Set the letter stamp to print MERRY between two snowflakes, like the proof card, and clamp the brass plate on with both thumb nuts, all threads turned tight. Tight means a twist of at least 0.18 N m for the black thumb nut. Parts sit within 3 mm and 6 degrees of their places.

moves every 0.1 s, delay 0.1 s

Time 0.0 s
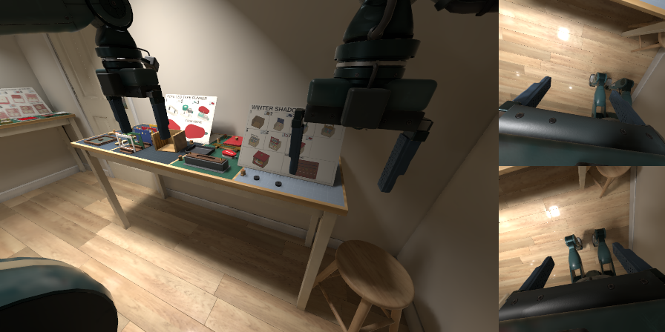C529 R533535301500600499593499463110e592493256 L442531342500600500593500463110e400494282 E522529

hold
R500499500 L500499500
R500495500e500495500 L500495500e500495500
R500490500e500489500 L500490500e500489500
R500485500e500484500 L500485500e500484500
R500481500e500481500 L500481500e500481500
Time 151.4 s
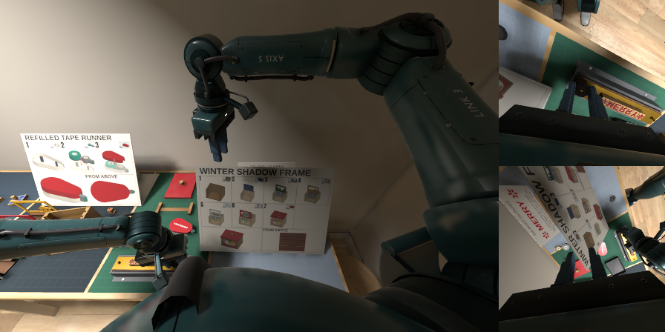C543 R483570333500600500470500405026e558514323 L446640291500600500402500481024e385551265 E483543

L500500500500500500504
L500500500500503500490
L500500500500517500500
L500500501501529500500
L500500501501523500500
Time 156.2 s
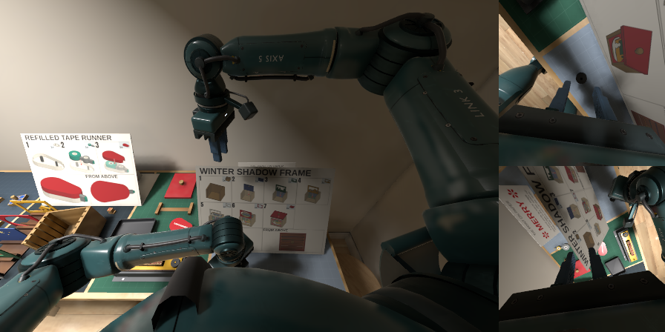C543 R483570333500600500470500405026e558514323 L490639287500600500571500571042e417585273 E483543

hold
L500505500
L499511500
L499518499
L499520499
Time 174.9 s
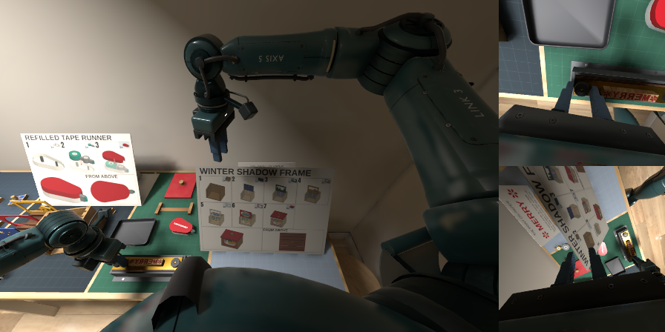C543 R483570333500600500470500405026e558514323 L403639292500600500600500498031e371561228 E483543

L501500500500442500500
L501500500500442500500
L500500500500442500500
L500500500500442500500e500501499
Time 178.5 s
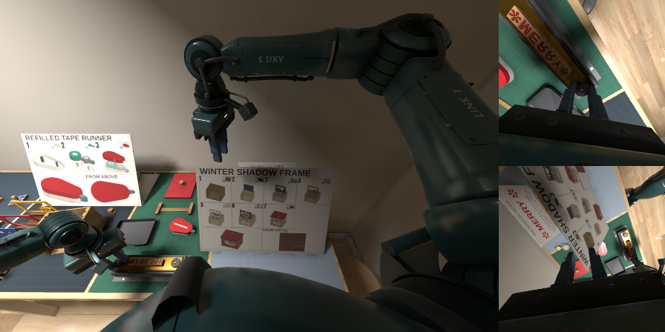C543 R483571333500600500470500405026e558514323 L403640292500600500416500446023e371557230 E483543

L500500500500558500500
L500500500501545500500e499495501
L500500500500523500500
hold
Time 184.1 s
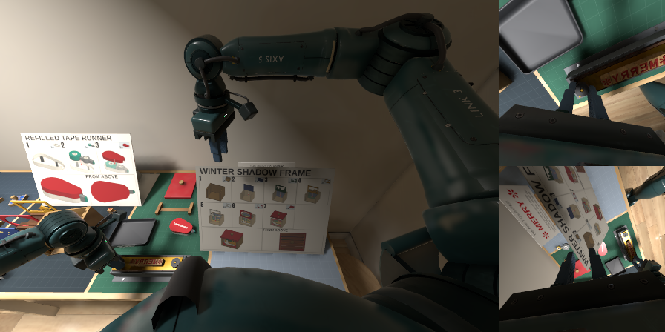C543 R483571333500600500470500405026e558514323 L403640292501600500571500430023e371560229 E483543

L499500500501557500500
L500501500500558501500
L500501501500558501500
L500501501500558500500e499494503
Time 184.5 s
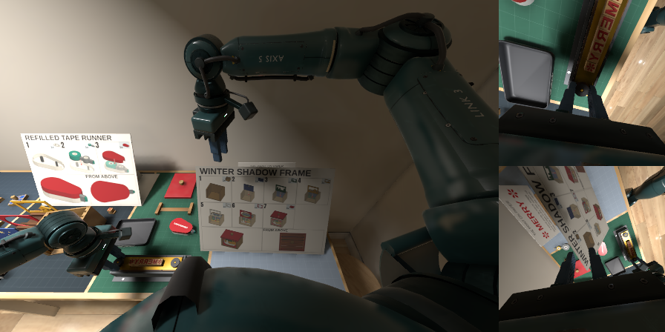C543 R483571333500600500470500405026e558514323 L403640292500600500495500400023e371559229 E483543

L500500501500558500500
L500500501500558500500
L500500500500558500500
L500500500500558500500
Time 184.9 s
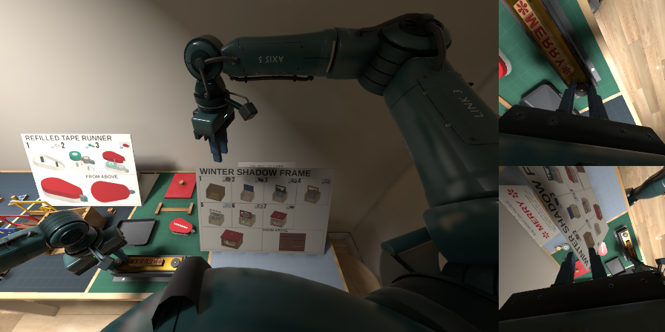C543 R483571333500600500470500405026e558514323 L403640292500600500422500437023e371557230 E483543

L500500500500558500500
L500500500500555500500
L500500500500535500500
L500500500500514500500
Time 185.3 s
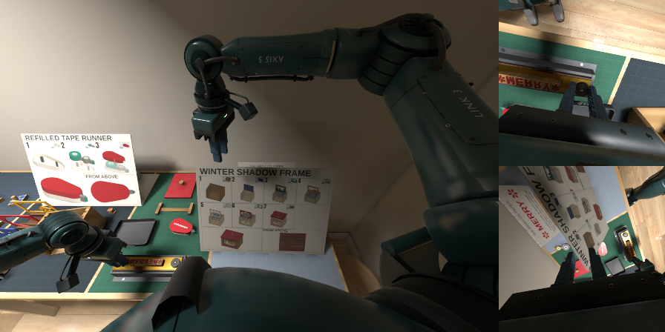C543 R483571333500600500470500405026e558514323 L403640292500600500401500515023e370557230 E483543

hold
hold
L500500500500499500510
L500500500500499500508
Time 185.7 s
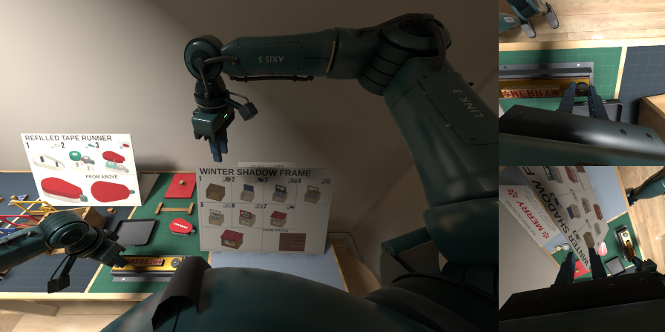C543 R483571333500600500470500405026e558514323 L403640292500600500404500527023e370557231 E483543

hold
hold
L500500500500496500500
L500500500500477500500e500498502
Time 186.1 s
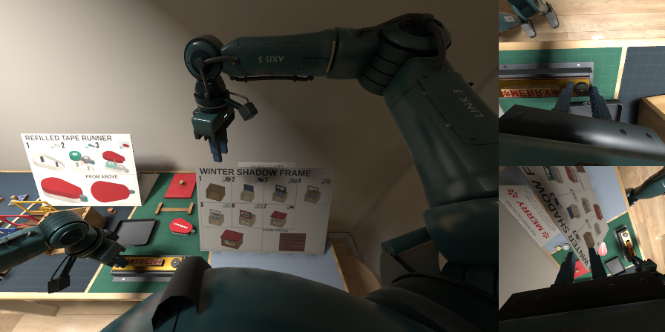C543 R483571333500600500470500405026e558514323 L403640292500600500403500526031e370557231 E483543

L500500500500455500500
L500500500500444500500
L500501500500441500500
L500500500500441500500
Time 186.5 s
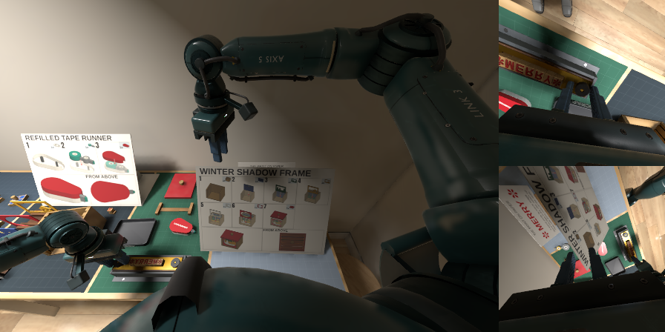C543 R483571333500600500470500405026e558514323 L403640292500600500404500473031e370557230 E483543

L500500499500441500500
L500500499500442500500
L500500500500442500500e500501499
L500500500500441500500
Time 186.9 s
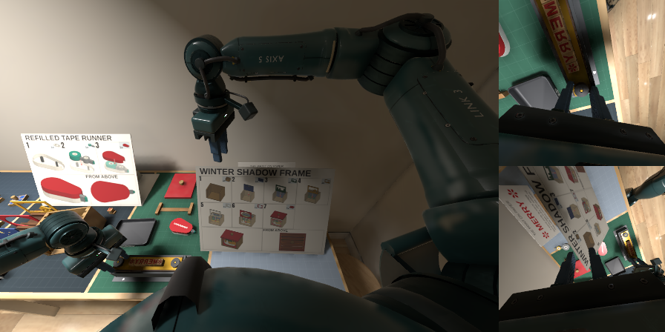C543 R483571333500600500470500405026e558514323 L403640292500600500457500410031e371559229 E483543

L500500500500441500500
L500501499500441499500
L500500500500441500500
L500500500500441500500e500501499
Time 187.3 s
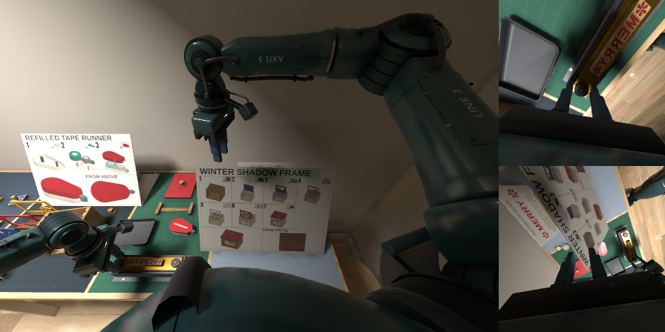C543 R483571333500600500470500405026e558514323 L403640292500600500531500405031e371560228 E483543

L501500500500441500500
L500500500500442500500
L500500500500442500500
L500500500500441500500
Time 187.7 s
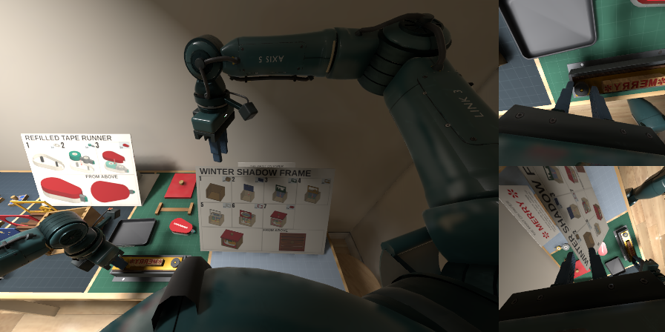C543 R483571333500600500470500405026e558514323 L403640292500600500596500471031e371561228 E483543

L501500500500441499500
L501500500500441499500e500502498
L500500500500441500500
L500500500500441500500
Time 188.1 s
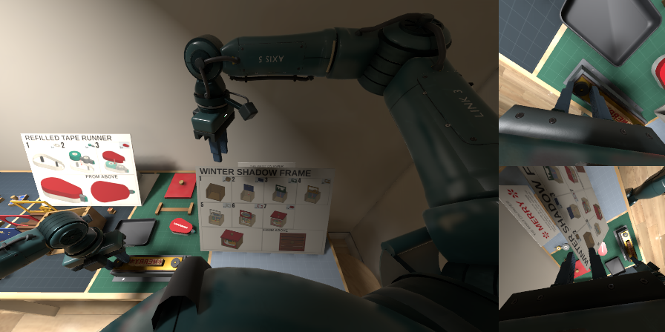C543 R483571333500600500470500405026e558514323 L403640292501600500585499553031e372563227 E483543

L500500500500446500487
L500500500500465500500
hold
L500500500500498500500
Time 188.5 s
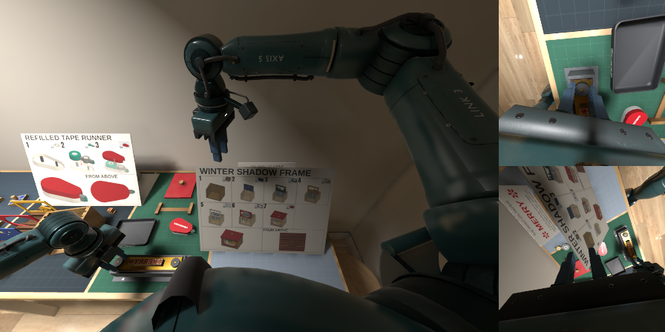C543 R483570333500600500470500405026e558514323 L403640292500600500528500596024e372564226 E483543

L500500500500504500500
L500500500500523500493
L500500500500543500500e499495503
L500500500500553500504
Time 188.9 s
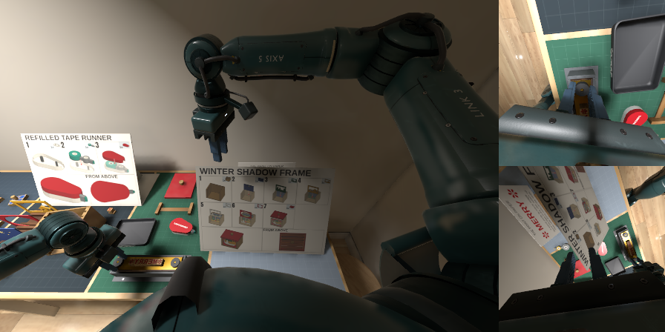C543 R483570333500600500470500405026e558514323 L403640292500600500532499595024e372564226 E483543

L500500500500555500500
L500500500500556500500
L500500500500556500500
L500500500500556500500e499495503
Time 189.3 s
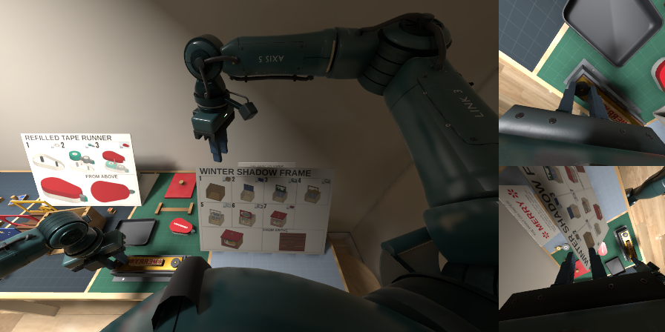C543 R483571333500600500470500405026e558514323 L403640292500600500593500537024e372563227 E483543

L500500500500556500500
L500500500501556500500
L500500500501555500500
L500500501500556501500
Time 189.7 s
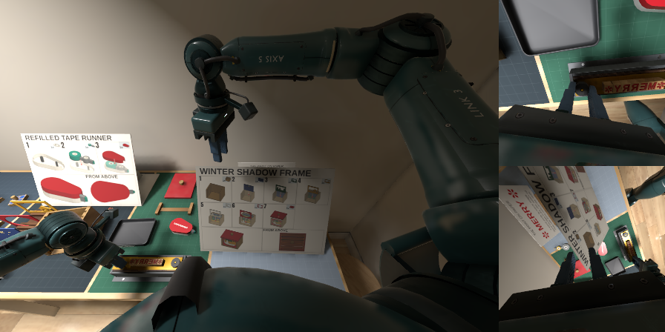C543 R483571333500600500470500405026e558514323 L403640292501600500591500457024e371561228 E483543

L500500501500556501500e499495504
L500500501500556500500
L500500500500555500500
L501500500500555500500
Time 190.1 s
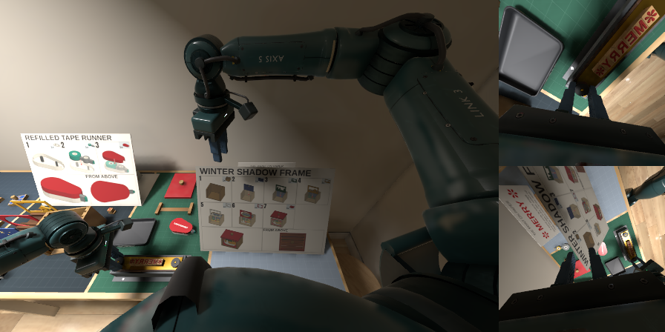C543 R483571333500600500470500405026e558514323 L403640292500600500531500405024e371559229 E483543

L501500500500556500500
L501500500500557500500
L500500500500553500500
L499500500500534500490e499495502
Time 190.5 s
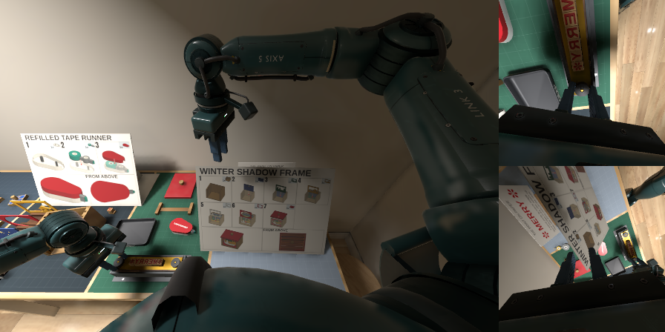C543 R483570333500600500470500405026e558514323 L403640292500600500453500412025e371558229 E483543

L499500500500514500500
hold
hold
hold
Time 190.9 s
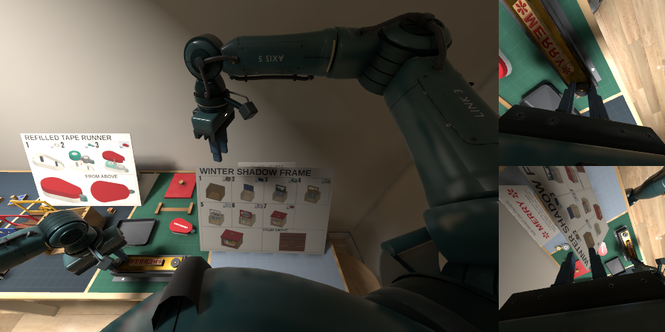C543 R483570333500600500470500405026e558514323 L403640292500600500429500430024e371557230 E483543

hold
L500500500500517500500
L500500500500531500500
L500500500500524500500
hold
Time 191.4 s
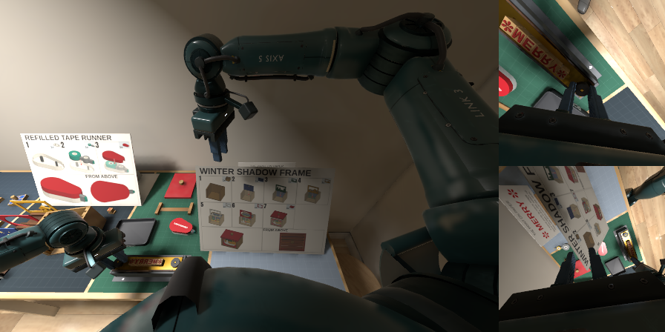C543 R483570333500600500470500405026e558514323 L403640292500600500415500447023e370557230 E483543

hold
L500500500500501500490
L500500500500504500500
L500500500500517500500
